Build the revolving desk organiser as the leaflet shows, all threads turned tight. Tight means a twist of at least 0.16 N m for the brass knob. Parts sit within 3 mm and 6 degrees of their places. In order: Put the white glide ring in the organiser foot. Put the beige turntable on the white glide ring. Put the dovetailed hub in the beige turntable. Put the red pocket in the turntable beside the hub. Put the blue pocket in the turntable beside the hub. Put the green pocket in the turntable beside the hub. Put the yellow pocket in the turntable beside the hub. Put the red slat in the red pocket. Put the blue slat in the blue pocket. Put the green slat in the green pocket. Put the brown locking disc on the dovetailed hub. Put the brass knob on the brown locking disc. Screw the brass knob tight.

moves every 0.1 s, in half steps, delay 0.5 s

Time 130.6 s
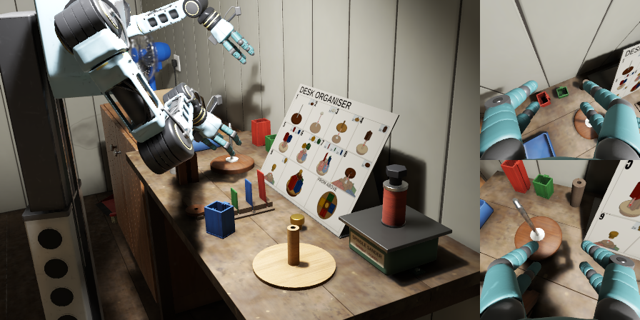C520 R487616593549574546568501426061t519461631i519539631m481539631r481461631e461583494 L506562657568573499500499400065t519541631i519459631m481459631r481541631e397542676

R535492352496530501500e475442390
R541498352498530501500e476430392
R545502353498532501500e466426400
R548502354498532501500e460422410
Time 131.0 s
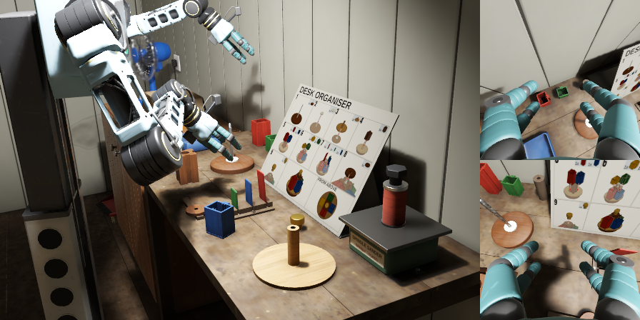C520 R488610567556575536554501416061t519461631i519539631m481539631r481461631e457581474 L506562657568573499500499400065t519541631i519459631m481459631r481541631e397542676

R548502354498532501500e465412419
R546502355498530501500e476398426
R547502356498530501500e485390436
R546500361498530501500e482396447
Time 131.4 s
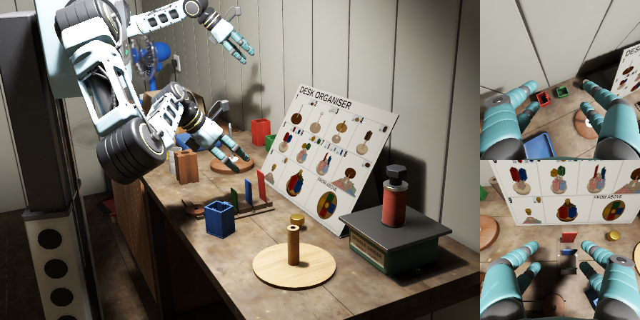C520 R495609541561575525538501407061t519461631i519539631m481539631r481461631e453571454 L506562657568573499500499400065t519541631i519459631m481459631r481541631e397542676

R544500363498528501500e470416463
R542500368498528501500e458438471
R539502371498526501500e456452480
R538502382498524499500e461470487
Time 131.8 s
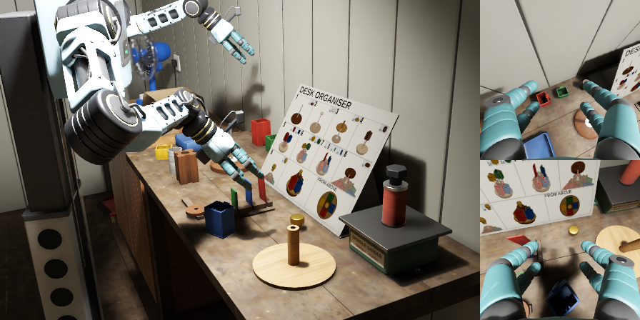C520 R505610512564576512517501402061t519461631i519539631m481539631r481461631e447550435 L506562657568573499500499400065t519541631i519459631m481459631r481541631e397542676

R534502392498522499500e452496494
R525510415498518499500e452522500
R511522447e460538506
R503524474e475536508
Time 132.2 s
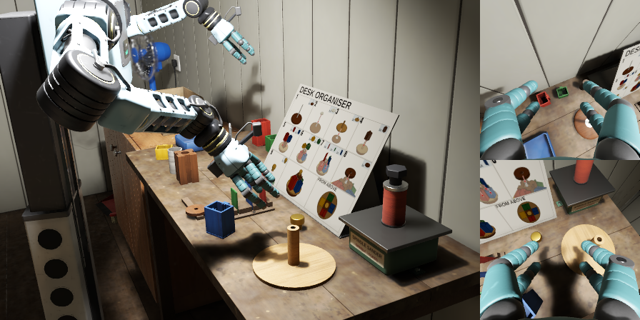C520 R512610492564577502503501400061t519461631i519539631m481539631r481461631e443539430 L506562657568573500500500400065t519541631i519459631m481459631r481541631e397542676

R498516492e487526506
R498506499500502500500
hold
hold
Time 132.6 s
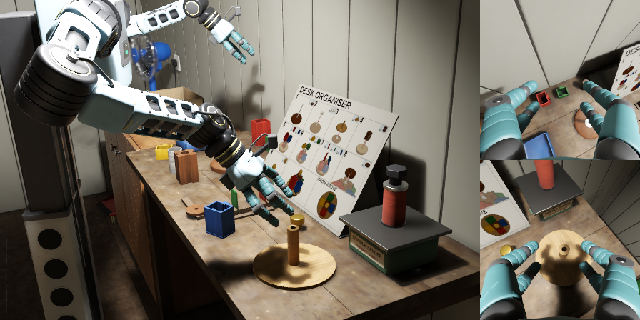C520 R519612474564577494490500400061t519461631i519539631m481539631r481461631e434538428 L506562657568573500500500400065t519541631i519459631m481459631r481541631e397542676

hold
hold
hold
R496500501
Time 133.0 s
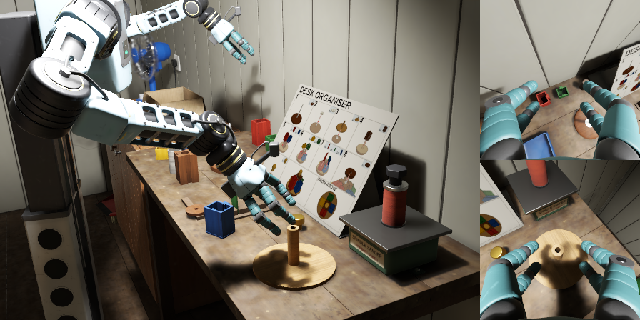C520 R519614473564577493489500401061t519461631i519539631m481539631r481461631e432541429 L506562657568573500500500400065t519541631i519459631m481459631r481541631e397542676

hold
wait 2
R500522500t500507500i500493500m500493500r500507500e490528509
R501544502t500512500i500488500m500488500r500512500e481558520
R502558506t500512500i500488500m500488500r500512500e473576529
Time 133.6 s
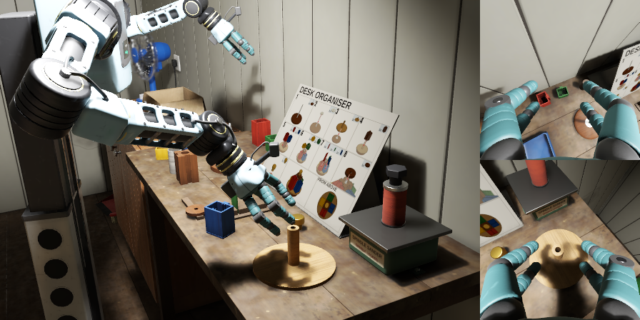C520 R519614473564577493489500401061t519461631i519539631m481539631r481461631e432541429 L506562657568573500500500400065t519541631i519459631m481459631r481541631e397542676

R500556506t500512500i500488500m500488500r500512500e471574534
R499542504t500512500i500488500m500488500r500512500e474558531
R499528502t500512500i500488500m500488500r500512500e480540523
Rt500506500i500494500m500493500r500510500
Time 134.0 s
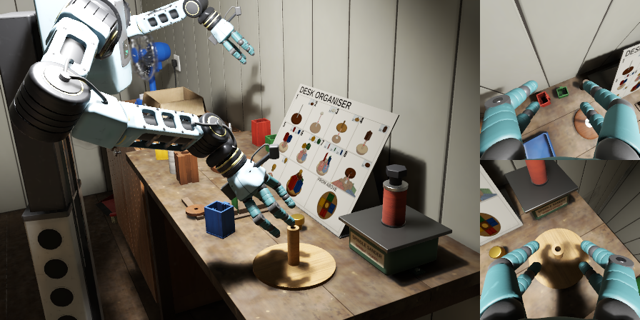C520 R519617473564577493489500401051t519467631i519534631m481534631r481466631e431545431 L506562657568573500500500400065t519541631i519459631m481459631r481541631e397541676

R498506499t500500499i500494500m500495500r500505500
R498502499t500504499i500495498m500497499r500503499
R498498499t500510497i500486495m500489496r500510496
R498476501t500516494i500479491m500481492r500517492e488502502
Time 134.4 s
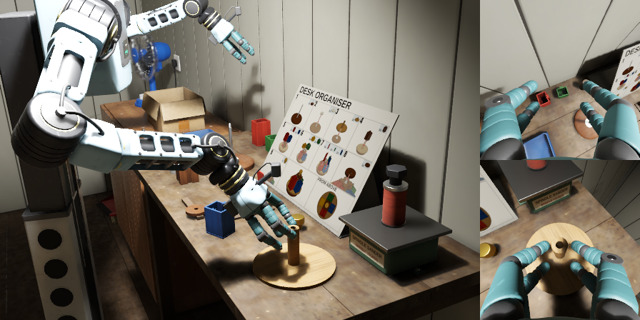C520 R520625474564577493489500401026t519480631i519522631m481522631r481478631e427555435 L506562657568573500500500400065t519541631i519459631m481459631r481541631e397541676

R497448505t500517493i500476489m500481491r500518491e480500502
R498412520499496498500t500514494i500478491m500489495r500510495e488488495
R496390541499492498500t500509497i500485495m500499500r500501500e506474486
R495390573499484498500t500510497i500483494m500497499r500502500e529480487
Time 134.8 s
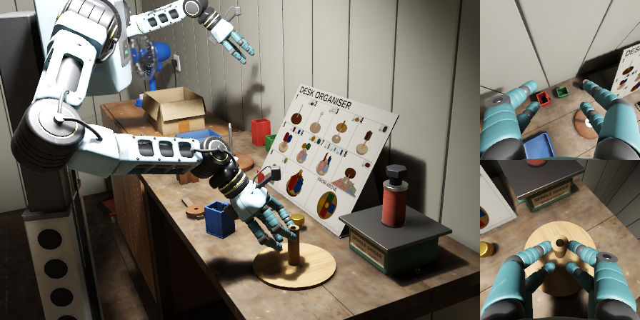C520 R519626474564577493489500401019t519483631i519518631m481515630r481486630e426557436 L506562657568573500500500400065t519541631i519459631m481459631r481541631e397542676

R494408604500478500500t500511496i500481493m500495498r500505498e548500498
R494434627500474500500t500513496i500479492m500493497r500507497e560532518
R493454642500470500500t500513495i500478491m500492496r500508496e565560541
R494466652502468499500i500479491e567578561
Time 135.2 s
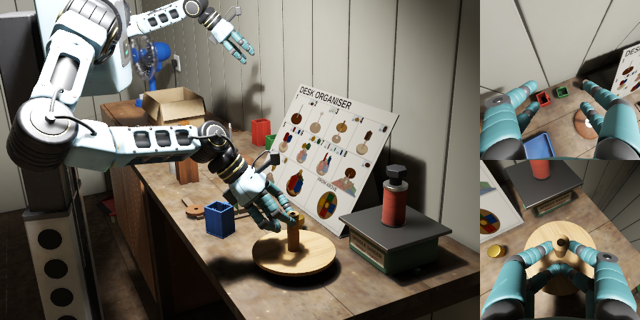C520 R519614477564576494491500400018t519485631i519518631m481506627r481494627e424556435 L506562657568573500500500400065t519541631i519459631m481459631r481541631e397541676

R491470657502468499500t500512495i500480492m500494497r500506497e567584578
R489472658502466499500t500511496i500481493m500495498r500505498e569580590
R485472657502466499500i500482493m500496498r500504498e569570598
R480472656502466499500e567560603
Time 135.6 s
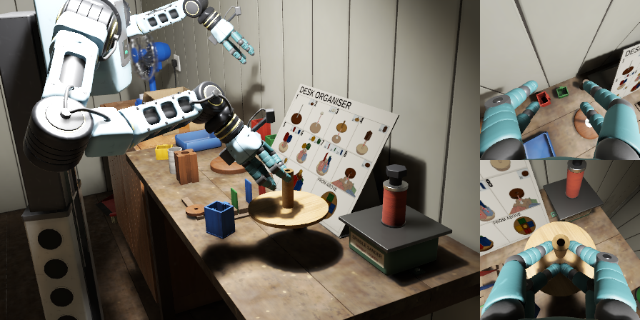C520 R518601494564577501503499400018t518485631i519518632m481506627r481494627e430557436 L506562657568573500500500400065t519541631i519459631m481459631r481541631e397541676

R476472656502466499500t500510496m500496498e564548608
R471474655502466499500i500483493m500497498r500503498e560536609
R465472655502466499500t500510497r500503499e555526613
R459472654502466499500e549518613
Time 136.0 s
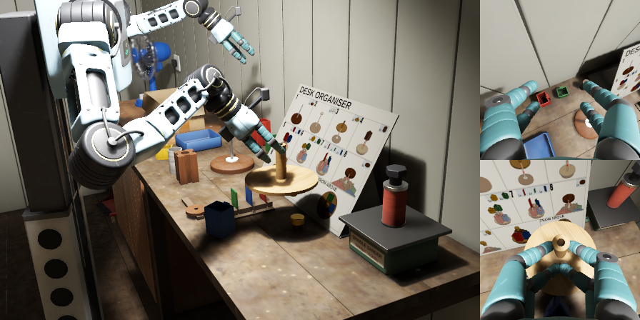C520 R516596525562577515524499403018t518485631i519519632m481506628r481494627e444574453 L506562657568573500500500400065t519541631i519459631m481459631r481541631e397542676

R456472651502466499500t500511496i500481493m500495498r500505498e543510614
R451472649502466499500e538502612
R446472648502466499500t500511496i500483493m500496498r500504498e532496612
R441472645502466499500e525488611
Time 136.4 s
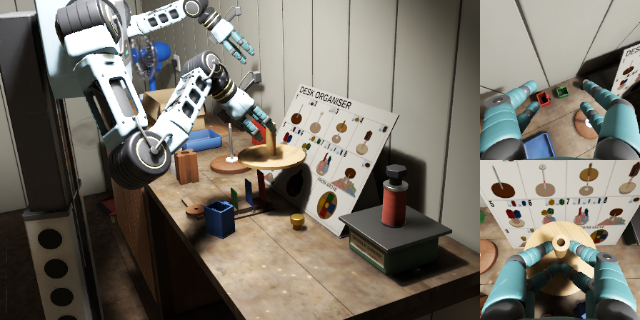C520 R512592549559577525540499408018t518484631i519518632m481506627r481493627e453580467 L506562657568573500500500400065t519541631i519459631m481459631r481541631e397542676

R441472645502466499500e519482611
R441474643502468499500t500510497i500484494m500497499r500503499e516474608
R442478639502468499500e518466601
R447496622502472499500e512468582
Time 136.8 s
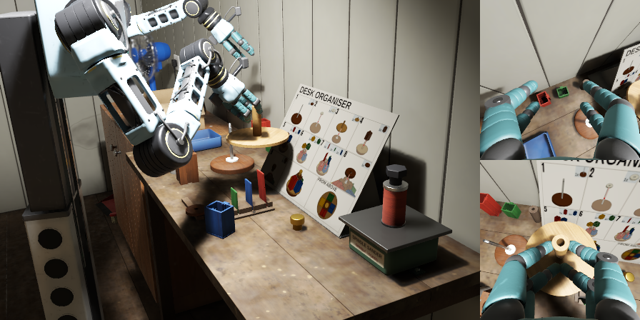C520 R505588575553577536557499418018t518484631i519518631m481506627r481494627e460583487 L506562658568573500500500400065t519541631i519459631m481459631r481541631e397542676

R457514599502476499500m500497499r500502499
R470530561502484499500t500509496i500485494m500498499r500501499
R484536530t500509497i499486495m500499500
R492528509t500508497i499487495r500501500
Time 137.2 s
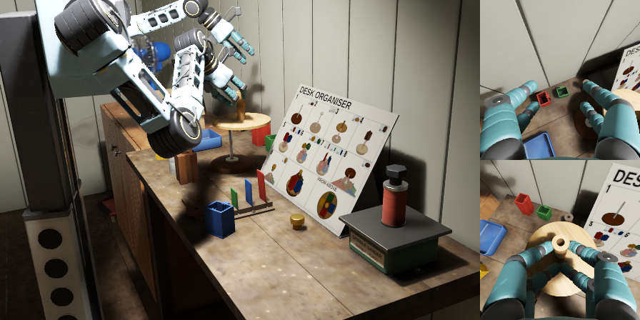C520 R495584601545577545572499430018t518484631i519518631m481507627r481494627e464580507 L506562658568573500500500400065t519541631i519459631m481459631r481541631e397541676

Rt500509497i499485495m500498499
Ri499485494r500502499
hold
Ri499485495
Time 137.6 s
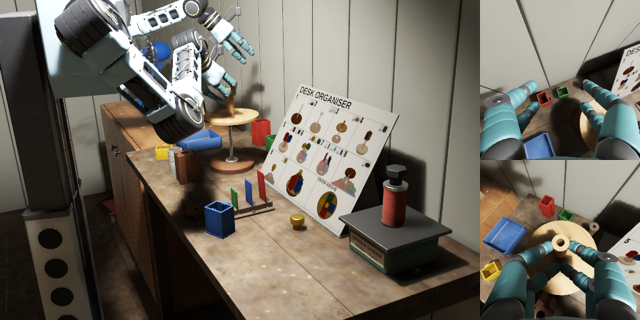C520 R488587617539577551580499440018t518484631i519518631m481507628r481493628e465576519 L506562658568573500500499400065t519541631i519459631m481459631r481541631e397541676

hold
hold
hold
Ri499484494
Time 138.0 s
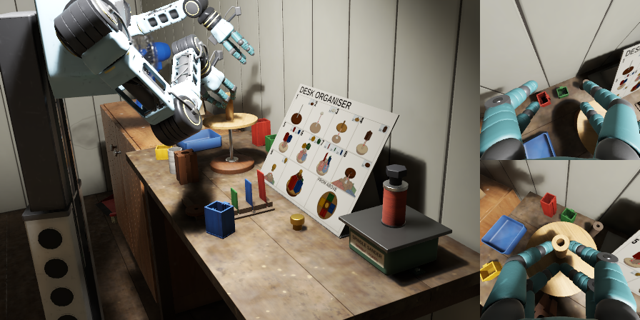C520 R487589618538577551580499441018t518484631i519518631m481507628r481493628e464576519 L506562657568573500500500400065t519541631i519459631m481459631r481541631e397541676

hold
hold
hold
hold
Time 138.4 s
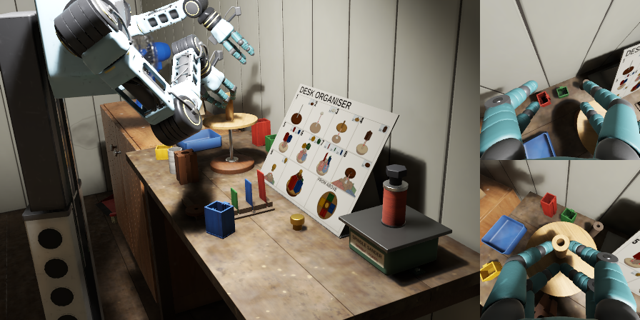C520 R487589618538577551580500441018t518484631i519519632m481507628r481493628e464576519 L506562657568573500500499400065t519541631i519459631m481459631r481541631e397542676

R499496496
hold
hold
Rt501509497i499484494
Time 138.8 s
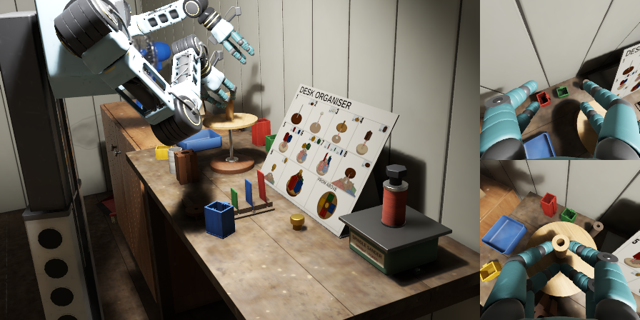C520 R487590618538577551580500441018t518484631i519518632m481507628r481493628e464576519 L506562658568573500500499400065t519541631i519459631m481459631r481541631e397542676

Ri499484494
Ri499484494
Ri499484494
R497498497502500499500i499484494
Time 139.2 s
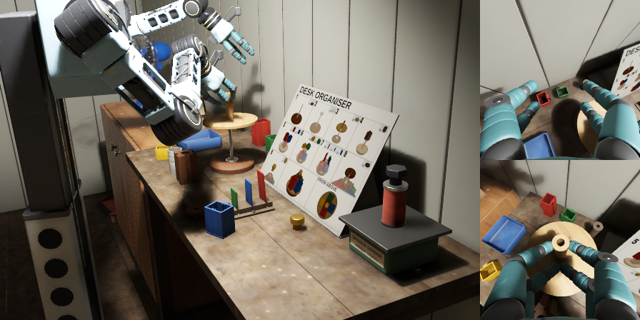C520 R487589618538577551580500441018t518484631i519518632m481507628r481493628e464576519 L506562657568573500500499400065t519541631i519459631m481459631r481541631e397542676

R496500495504500501500i499484494
R496504493i499484494
R496506495
R497508497
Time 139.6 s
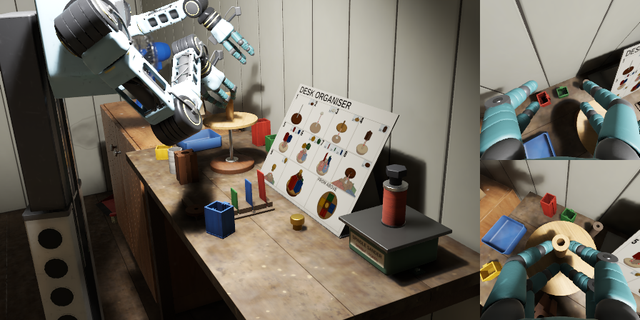C520 R488589618538577551580500441018t519484631i519518632m481507628r481493628e464576519 L506562657568573500500499400065t519541631i519459631m481459631r481541631e397542676

R497510497
R497512497
R497514497
hold
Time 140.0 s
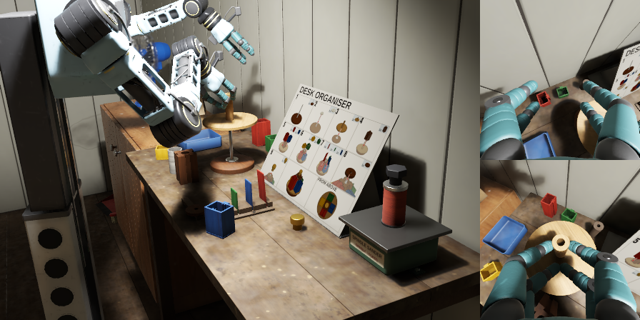C520 R487590618538576553580501441018t519484631i519518632m481507628r481493628e464577518 L506562657568573500500499400065t519541631i519459631m481459631r481541631e397542676

R499506496
hold
hold
R498498499
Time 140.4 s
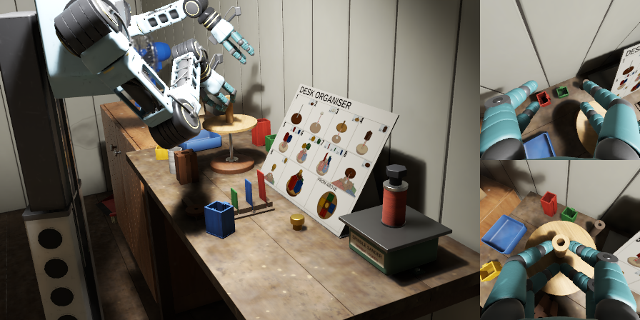C520 R487592618538576553580501441018t519484631i519518632m481507628r481493628e463578517 L506562658568573500500499400065t519541631i519459631m481459631r481541631e397542676

hold
R498506499
R497524497
R497544497
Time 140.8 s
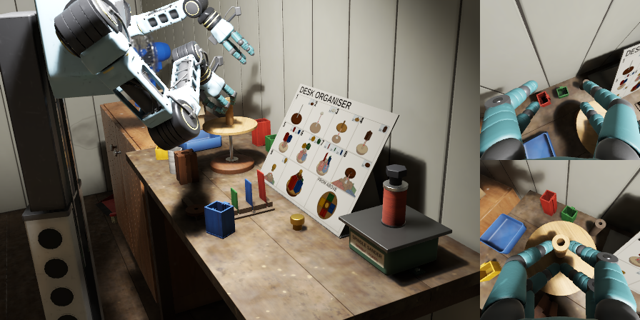C520 R487593618538576553580501441018t519484631i519518632m481507628r481493628e463578517 L506562657568573500500499400065t519541631i519459631m481459631r481541631e397542676

R497558497e493508485
R499564498
R499568498
R497568497
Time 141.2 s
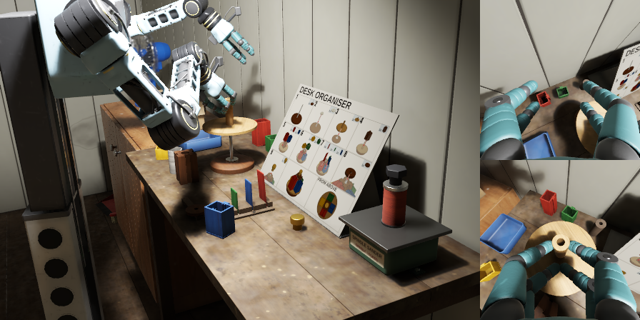C520 R487594618538576553580501441018t519484631i519518632m481507628r481493628e463578517 L506562658568573500500499400065t519541631i519459631m481459631r481541631e397542676

R497568497
R497560497
R499548496
R499530496e501502498
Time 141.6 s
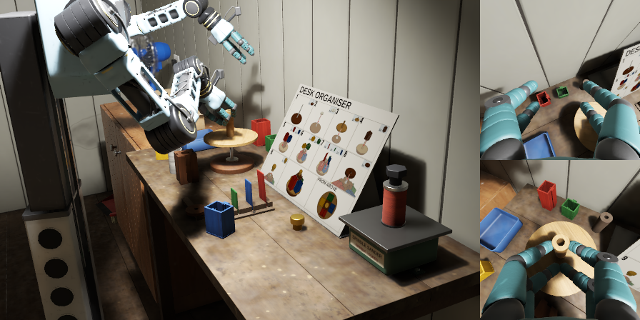C520 R487605618538576553580501441018t519484631i519518631m481507628r481493628e461580514 L506562657568573500500500400065t519541631i519459631m481459631r481541631e397541676

R499516496
Rt500507498i500488496m500501501r500499501
Rt500505499i500492498m500505502r500496502
hold
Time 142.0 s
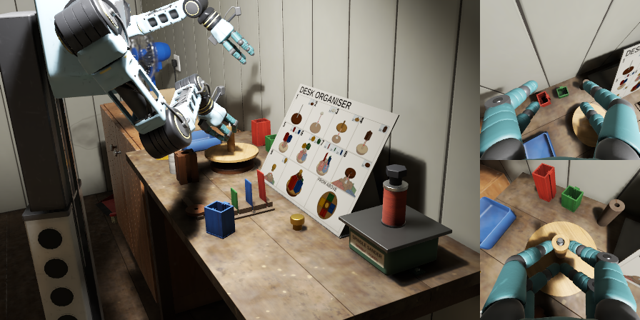C520 R487616618538576553580501441018t519484631i519518631m481507628r481493628e458582513 L506562657568573500500499400065t519541631i519459631m481459631r481541631e397541676

Ri500492497
Rt500503499i500496499m500500499r500499500
Rt500500499i500499500m500497499r500502499
R494490495500496500500t500498500i500502500m500499499r500500499
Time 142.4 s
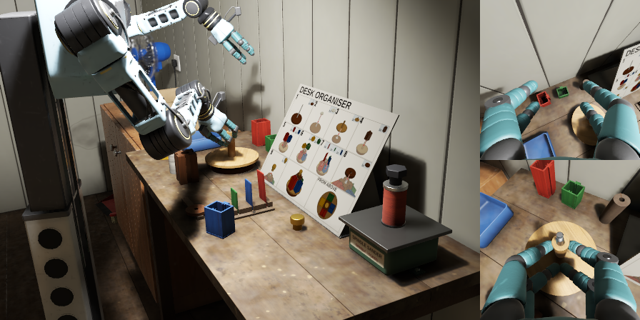C520 R487619618538576553580501441018t519484632i519518631m481507628r481492628e458582512 L506562658568573500500499400065t519541631i519459631m481459631r481541631e397542676

R489474491500490500500t500496500i500504500m500503500r500497500
R470462478500474500500t500490500i500510499m500512501r500488501
R449462461500450500500t500480499i500521499m500526502r500475502
R428468447499430498500t500471499i500530499m500536502r500465502e542488418
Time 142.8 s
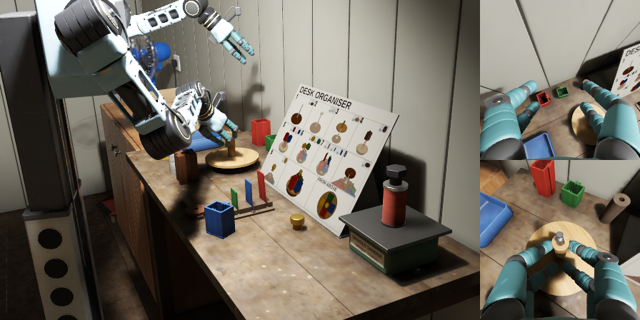C520 R487619618538576553580501441020t519483632i519519632m481510629r481490629e458582512 L506562657568573500500499400065t519541631i519459631m481459631r481541631e397542676

R416470437499418498500t500472499i500528499m500535501r500465501e551478412
R413470434500414500500i500518499m500525500e553468419
R412472437500414500500e551464433
R421486445500422500500i500503500r500494500e543466449
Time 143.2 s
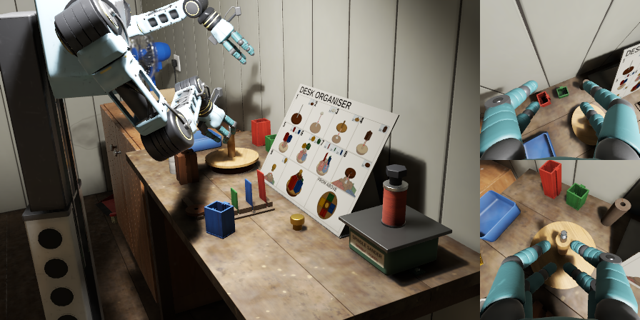C520 R484615616533576556586501449032t519476632i519525632m481515629r481484629e460582510 L506562658568573499500499400065t519541631i519459631m481459631r481541631e397542676

R432508454499434502500r500497500
R450526465499452502500
R470534478499472502500
R486530488
